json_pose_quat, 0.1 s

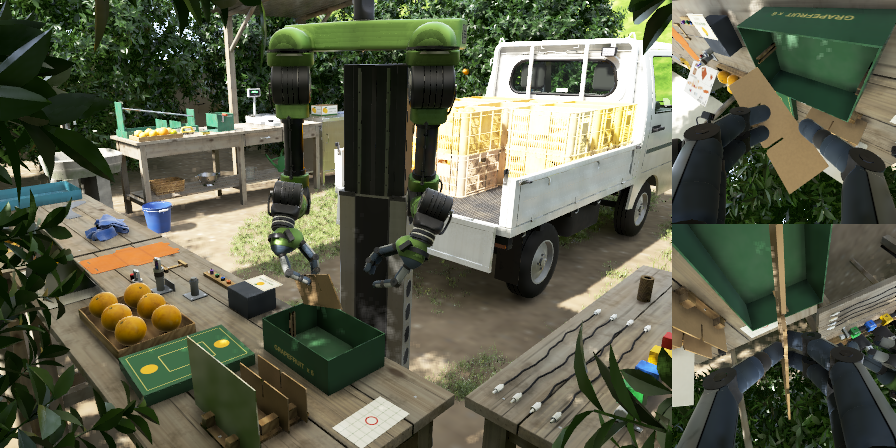R 449 18 1060, 14 64 -76, -81 51 28, 0, tips 0 -7 145, 12 7 146, -12 7 146. L 384 172 1068, 23 -75 -62, 59 61 -52, 28, tips 0 23 146, 12 -22 147, -12 -22 147. Base. Camera 1524 578 1590, -87 -39 -30, -41 91 -1
{"right": {"position": [0.449, 0.018, 1.060], "rotation": [0.219, -0.411, 0.842, 0.273], "gripper": 0.000, "thumb": [0.000, -0.007, 0.145], "index": [0.012, 0.007, 0.146], "middle": [-0.012, 0.007, 0.146]}, "left": {"position": [0.384, 0.172, 1.068], "rotation": [0.234, 0.242, 0.867, -0.368], "gripper": 0.028, "thumb": [0.000, 0.023, 0.146], "index": [0.012, -0.022, 0.147], "middle": [-0.012, -0.022, 0.147]}, "base": [0.000, 0.000, 0.000]}

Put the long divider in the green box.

{"right": {"position": [0.435, 0.030, 1.036], "rotation": [0.138, -0.491, 0.841, 0.179], "thumb": [0.000, 0.011, 0.136], "index": [0.012, -0.009, 0.138], "middle": [-0.012, -0.010, 0.138]}, "left": {"position": [0.384, 0.173, 1.067], "thumb": [0.000, 0.024, 0.145], "index": [0.012, -0.022, 0.146], "middle": [-0.012, -0.022, 0.146]}}
